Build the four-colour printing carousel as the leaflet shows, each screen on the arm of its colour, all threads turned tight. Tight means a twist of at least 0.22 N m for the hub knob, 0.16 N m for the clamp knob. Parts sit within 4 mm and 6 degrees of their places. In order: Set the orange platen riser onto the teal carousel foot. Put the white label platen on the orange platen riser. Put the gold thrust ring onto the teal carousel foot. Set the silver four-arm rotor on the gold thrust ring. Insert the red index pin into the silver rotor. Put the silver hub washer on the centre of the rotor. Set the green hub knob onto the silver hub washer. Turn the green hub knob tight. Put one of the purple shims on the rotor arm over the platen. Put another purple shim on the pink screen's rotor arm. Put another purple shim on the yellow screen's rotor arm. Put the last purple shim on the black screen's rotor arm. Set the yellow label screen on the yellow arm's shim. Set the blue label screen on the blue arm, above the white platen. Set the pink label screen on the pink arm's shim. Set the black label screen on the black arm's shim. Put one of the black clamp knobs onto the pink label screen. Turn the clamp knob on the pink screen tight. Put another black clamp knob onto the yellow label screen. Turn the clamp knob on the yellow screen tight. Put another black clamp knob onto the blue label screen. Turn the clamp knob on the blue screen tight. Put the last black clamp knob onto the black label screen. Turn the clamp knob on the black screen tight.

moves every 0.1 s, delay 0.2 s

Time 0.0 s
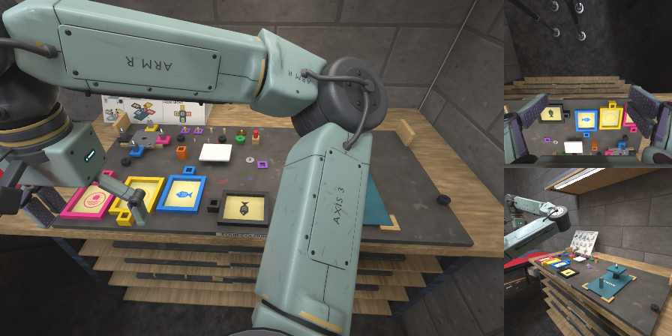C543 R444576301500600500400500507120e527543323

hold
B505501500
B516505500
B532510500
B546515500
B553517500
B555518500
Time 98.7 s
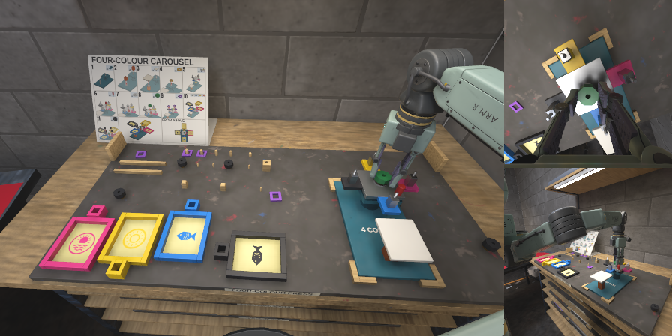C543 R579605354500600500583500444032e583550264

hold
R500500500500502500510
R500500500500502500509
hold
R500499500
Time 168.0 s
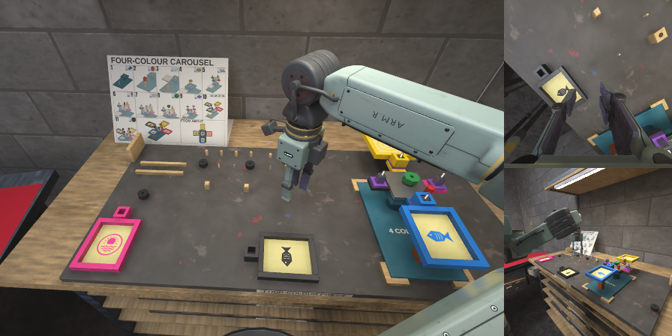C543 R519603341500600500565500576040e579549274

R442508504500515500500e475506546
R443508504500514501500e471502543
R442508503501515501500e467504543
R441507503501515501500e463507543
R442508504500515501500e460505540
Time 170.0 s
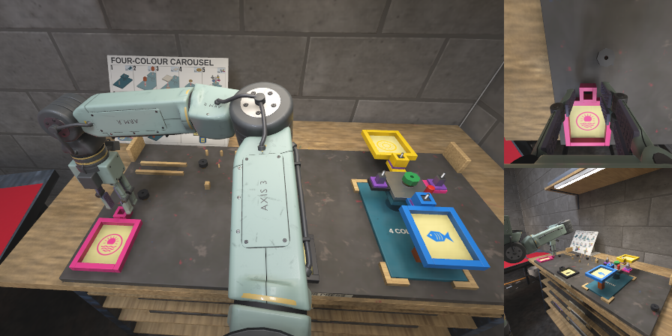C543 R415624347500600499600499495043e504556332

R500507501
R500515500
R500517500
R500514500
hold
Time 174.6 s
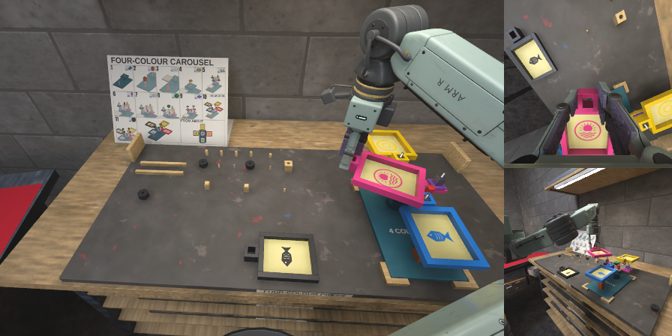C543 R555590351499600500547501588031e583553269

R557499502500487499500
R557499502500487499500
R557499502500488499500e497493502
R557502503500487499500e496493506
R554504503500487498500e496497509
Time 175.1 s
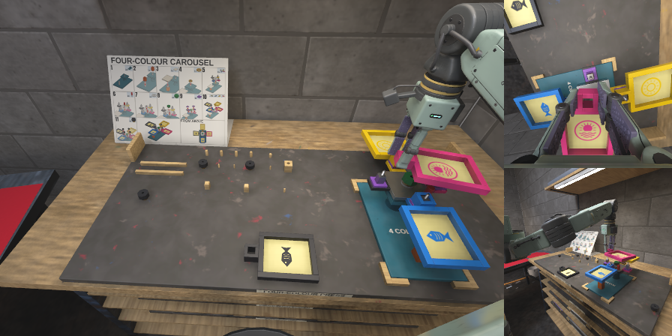C543 R585589352499600500526500597031e584555266

R544512503500489499500e499507511
R532517502500493499500
R517513502501496499500
hold
R500500501
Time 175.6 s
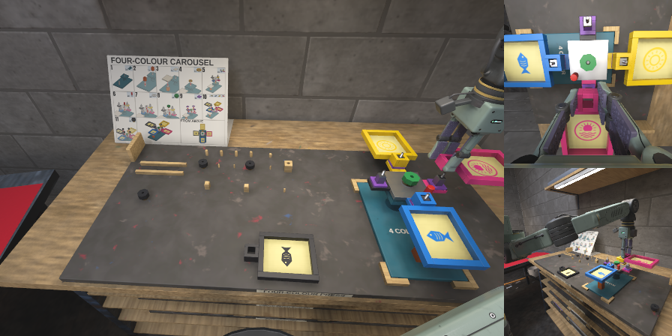C543 R609593353499600499507501600031e583556270

R499500500500500499500
hold
hold
R500503500
R500508500
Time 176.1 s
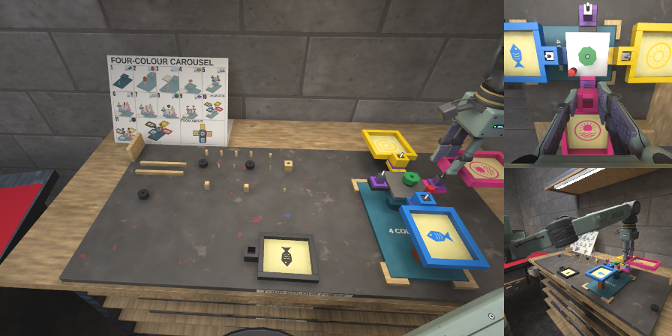C543 R611594353500600500506500600031e583557270

R500512500
R500512501
R500511500
R500511500
R500512500
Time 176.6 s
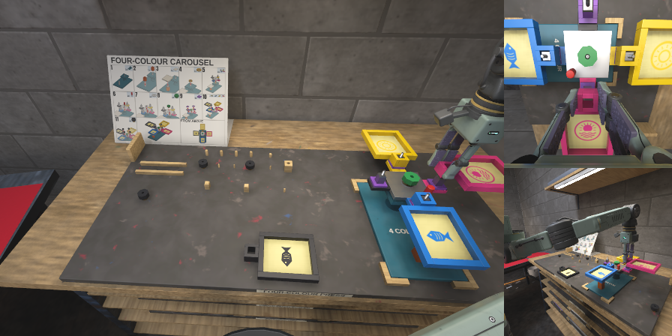C543 R611599353500600500506500600031e584559269

R500513500
R500513500
R500511500
R500507500
hold
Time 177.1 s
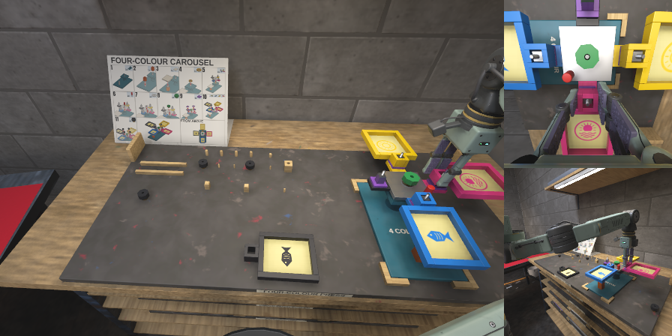C543 R611605353500600500505500600031e585562268

hold
hold
R500500500500500500510
R500500500500500500509
hold
hold
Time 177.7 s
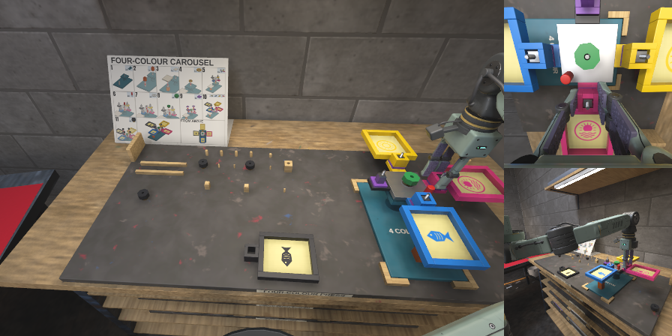C543 R611606353500600500506500600031e586563268

hold
hold
R500496500
R500488500
R499480500
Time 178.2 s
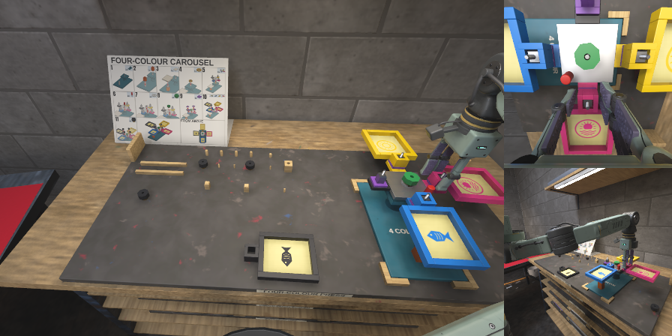C543 R611607353500600500506500600040e586563268

R497477499
R487477496
R470476491
R455480486
R447488484
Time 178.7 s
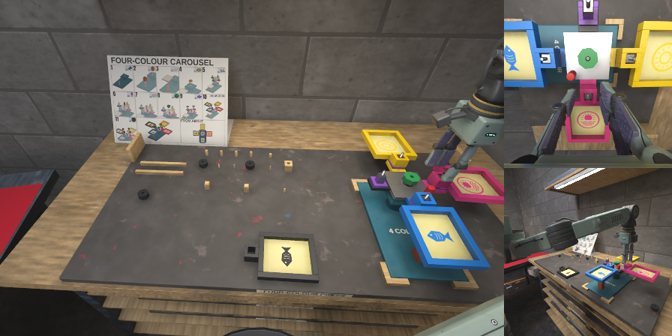C543 R609598352500600501506499600040e584558268

R444496483
R445499483
R443502483
R445506483
R444511483499500501500
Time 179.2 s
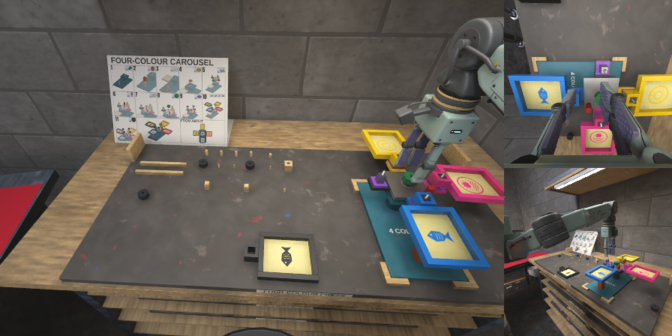C543 R583592344501600501505499600040e585554257

R446515483
R446517484499500501503
R445518484500500501503
R446518485
R447518485
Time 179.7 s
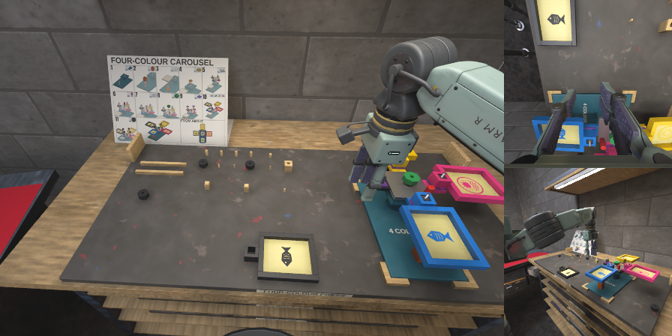C543 R555598336501600500506500600041e585553253

R447518484
R447518484
R445519484e494492521
R446519484499501501500e495500529
R448519485e496511537
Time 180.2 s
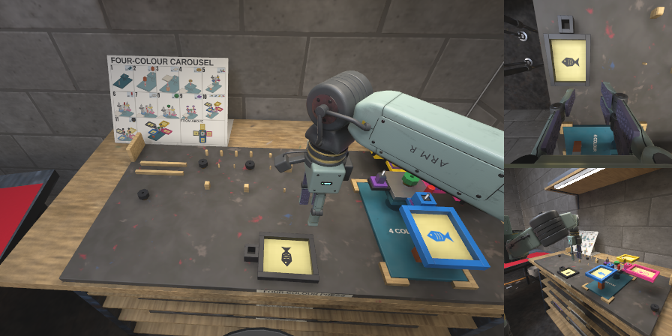C543 R528607328501600500506499600043e584552258

R449522485e492510541
R456526487
R467529490
R481523495
R492512498
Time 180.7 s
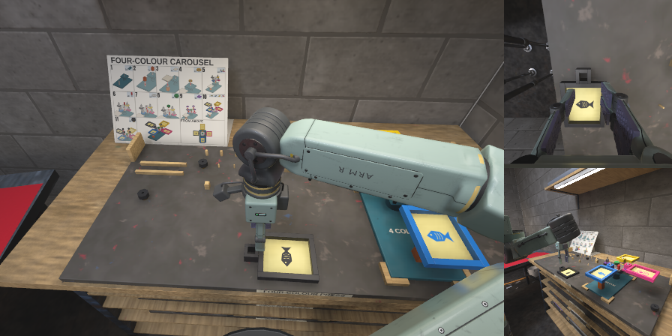C543 R502618320501600500507500600043e580553276

R498503499501500501500
hold
hold
R500508501
R500516501
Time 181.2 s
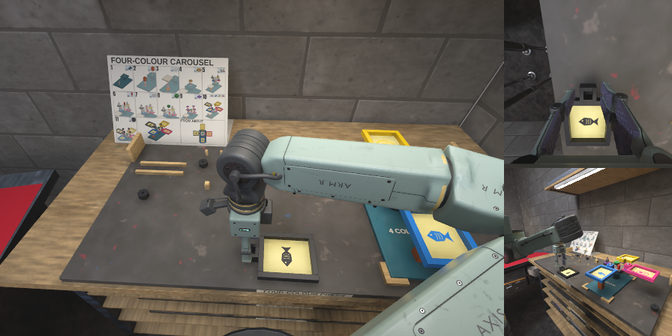C543 R497624318500600500507500600043e578554281

R500517500
R500512500
R500507500
hold
hold
